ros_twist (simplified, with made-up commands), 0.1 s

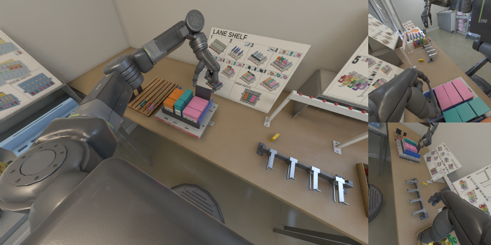R 295 -403 209, 0 1 -100, 71 70 1, 79, tips 15 0 124, 24 94 126, 6 94 125, -10 40 66, -21 39 60. L 488 176 158, -39 0 -92, 1 100 0, 47, tips 15 -5 125, 15 -88 125, 7 -45 63, -10 -43 56, -22 -42 51. Base. Head 29 52. Camera 85 35 499, 49 30 -82, 49 -87 -3

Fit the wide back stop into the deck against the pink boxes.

right_twist: {linear: {x: 0.000, y: 0.000, z: 0.000}, angular: {x: 0.00, y: 0.00, z: 0.00}}
right_gripper: {position: 0.079}
right_thumb: {thumb_x: 0.000, thumb_y: 0.000, thumb_z: 0.000}
right_index: {index_x: 0.000, index_y: 0.000, index_z: 0.000}
right_middle: {middle_x: 0.000, middle_y: 0.000, middle_z: 0.000}
right_ring: {ring_x: 0.000, ring_y: 0.000, ring_z: 0.000}
right_little: {little_x: 0.000, little_y: 0.000, little_z: 0.000}
left_twist: {linear: {x: -0.011, y: -0.002, z: -0.091}, angular: {x: 0.00, y: 0.00, z: 0.00}}
left_gripper: {position: 0.032}
left_thumb: {thumb_x: 0.000, thumb_y: 0.000, thumb_z: 0.000}
left_index: {index_x: 0.000, index_y: 0.000, index_z: 0.000}
left_middle: {middle_x: 0.000, middle_y: 0.000, middle_z: 0.000}
left_ring: {ring_x: 0.000, ring_y: 0.000, ring_z: 0.000}
left_little: {little_x: 0.000, little_y: 0.000, little_z: 0.000}
cmd_vel: {linear: {x: 0.000, y: 0.000}, angular: {z: 0.00}}
head: {pan: 0.00, tilt: 0.00}
